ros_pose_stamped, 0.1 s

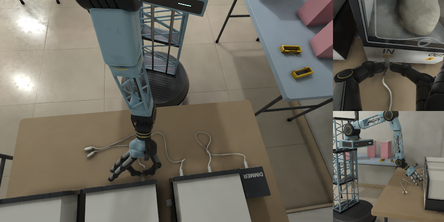R 829 138 47, 77 15 -62, 29 -95 13, 9, tips 0 -19 158, 30 126 156, 0 13 161, -30 124 158. Camera 859 191 883, -38 -2 -92, -22 97 7
pose: {position: {x: 0.8290, y: 0.1377, z: 0.0468}, orientation: {x: -0.884, y: -0.160, z: -0.439, w: 0.005}}
gripper: {position: 0.0088}
thumb: {thumb_x: 0.0000, thumb_y: -0.0193, thumb_z: 0.1579}
index: {index_x: 0.0303, index_y: 0.1255, index_z: 0.1561}
middle: {middle_x: 0.0000, middle_y: 0.0128, middle_z: 0.1606}
ring: {ring_x: -0.0303, ring_y: 0.1236, ring_z: 0.1576}

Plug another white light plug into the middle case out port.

pose: {position: {x: 0.8290, y: 0.1379, z: 0.0468}, orientation: {x: -0.884, y: -0.160, z: -0.439, w: 0.005}}
gripper: {position: 0.0233}
thumb: {thumb_x: 0.0000, thumb_y: -0.0246, thumb_z: 0.1579}
index: {index_x: 0.0303, index_y: 0.1250, index_z: 0.1566}
middle: {middle_x: 0.0000, middle_y: 0.0214, middle_z: 0.1606}
ring: {ring_x: -0.0303, ring_y: 0.1240, ring_z: 0.1576}
